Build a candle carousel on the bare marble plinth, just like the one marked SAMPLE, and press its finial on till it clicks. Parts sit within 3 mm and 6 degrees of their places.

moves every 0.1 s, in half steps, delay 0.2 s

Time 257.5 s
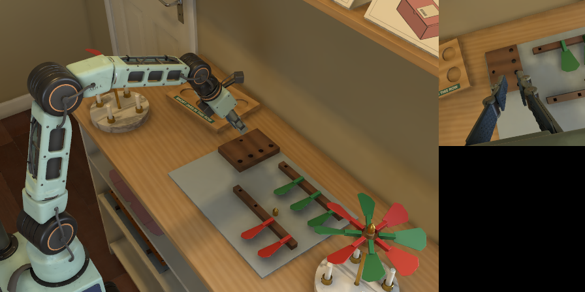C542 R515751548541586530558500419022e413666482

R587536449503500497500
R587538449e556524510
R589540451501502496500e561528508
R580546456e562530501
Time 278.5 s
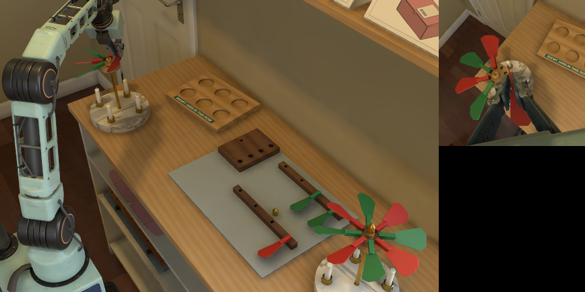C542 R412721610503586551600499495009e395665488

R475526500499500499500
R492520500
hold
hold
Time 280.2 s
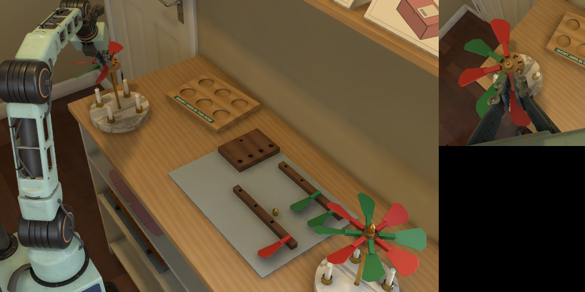C542 R405731609505586550600497495009e394665487

hold
R500500500500504500500
R497500500500510500500
R494500500501518501500
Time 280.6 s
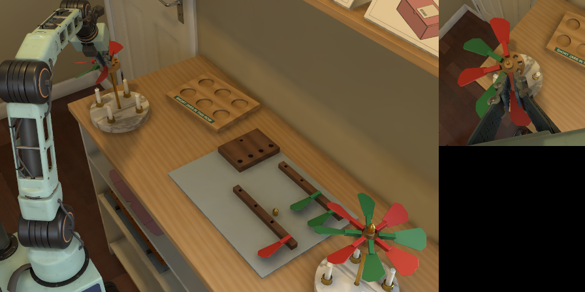C542 R405731609506586550600497493009e393665487

R493500501503526500500
R491500503503532500500
R491500503501536501500
R490500504501536501500
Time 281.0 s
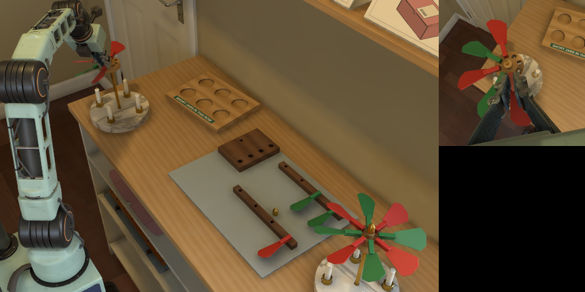C542 R403731609514586549597498476009e391665487

R490500504501536501500
R490500504503536503500
R491500505503538503500
R493500507503538500500
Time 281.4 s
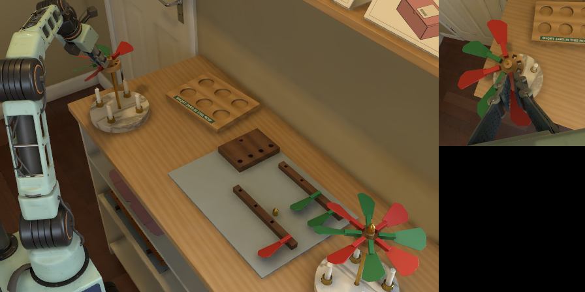C542 R401731610525586545587500451009e388666491

R493500507503536500500
R493500507501534501500
R496500507501528501500
R497500506501520501500
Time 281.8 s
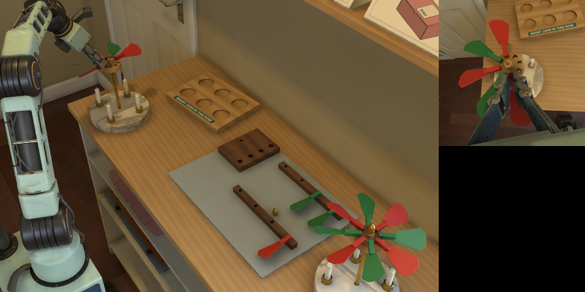C542 R399731612536586537570501429009e384669498

R497500503501514501500
hold
hold
R500500500
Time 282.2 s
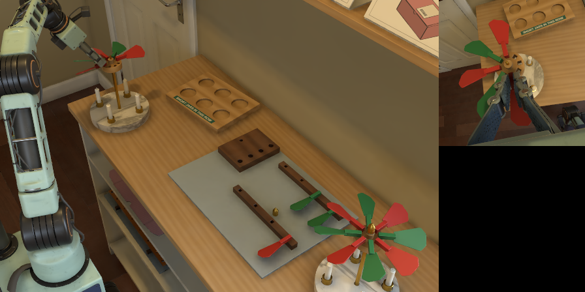C542 R399731612539586533562502421009e383671502

hold
hold
R500500500500500500510
R500500500500500500506
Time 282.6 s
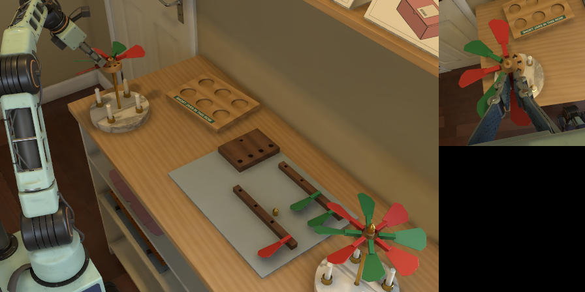C542 R399731612539586534562503421009e383671502

hold
hold
hold
hold
